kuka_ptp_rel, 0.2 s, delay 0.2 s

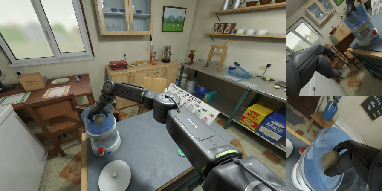R joints 87 13 -87 48 117 -67 -57, 629 -8 238, 0 0 -100, 9 100 0, 61, tips 13 2 104, 20 76 105, 6 76 105, -8 34 56, -18 33 50. L joints 108 99 -114 124 83 -32 2, 459 349 261, 28 -12 -95, -87 39 -31, 40, tips 12 -13 104, 20 -66 105, 5 -65 105, -9 -33 56, -18 -32 50. Torso joints 795. Base. Head -26 32. Camera 134 -37 667, 76 -37 -53, -44 -90 0

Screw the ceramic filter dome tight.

R: PTP_REL {A1 0.40, A2 1.55, A3 -0.86, A4 3.47, A5 -1.48, A6 2.72, A7 4.64}
R: GRIP(49.0)
R: SET_thumb({thumb_x -0.9, thumb_y 0.9, thumb_z 0.0})
R: SET_middle({middle_x 0.0, middle_y -1.4, middle_z 0.0})
L: PTP_REL {A1 0.01, A2 0.02, A3 0.03, A4 0.10, A5 -0.14, A6 -0.04, A7 0.15}
L: GRIP(40.1)
